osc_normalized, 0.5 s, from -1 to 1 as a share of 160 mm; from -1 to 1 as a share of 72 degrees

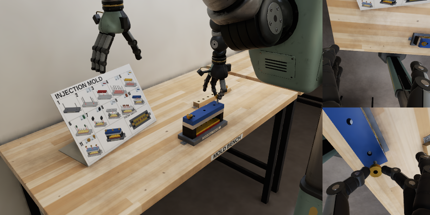R 409 -131 150, 1 -4 -100, 92 -40 3, 19, tips 0 -21 144, 23 78 145, 0 17 147, -23 81 144. L 439 350 413, 0 0 -100, 0 -100 0, 126, tips 0 76 145, 23 -74 147, 0 -74 147, -23 -74 147. Base. Camera -247 810 655, 66 -60 -45, -69 -73 -4

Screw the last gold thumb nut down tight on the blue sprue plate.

[0.005, 0.000, -0.056, 0.000, 0.000, 0.000, 0.93, 0.000, 0.000, 0.000, 0.000, 0.000, 0.000, 0.000, 0.000, 0.000, 0.000, 0.000, 0.000, 0.000, 0.000, 0.000, 0.000, 0.000, 0.000, -1.00, 0.000, 0.000, 0.000, 0.000, 0.000, 0.000, 0.000, 0.000, 0.000, 0.000, 0.000, 0.000, 0.000, 0.000, 0.000]
